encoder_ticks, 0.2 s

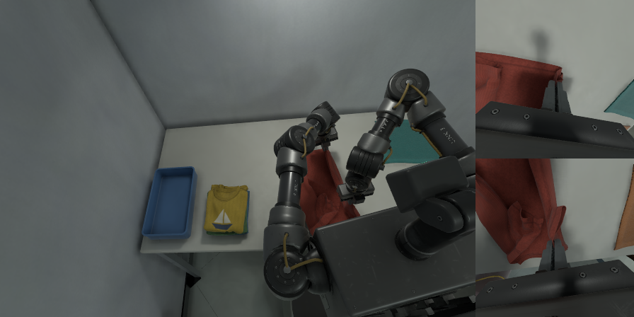R joints 105 -2 -108 137 -70 1 51, 300 -77 114, -1 -9 -100, -9 -99 9, 3. L joints 91 -18 -122 45 -53 28 -21, 596 -108 52, 0 -23 -97, -8 -97 23, 2. Torso joints 702. Base. Camera -32 305 1074, 56 -1 -83, -22 -97 -14
3239,2026,814,3608,1255,2058,2630,3,3084,1841,659,2559,1445,2362,1809,2,702,0,0,2048

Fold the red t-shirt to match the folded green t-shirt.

3239,2028,812,3614,1255,2059,2638,2,3082,1825,651,2541,1448,2374,1802,2,702,0,0,2049
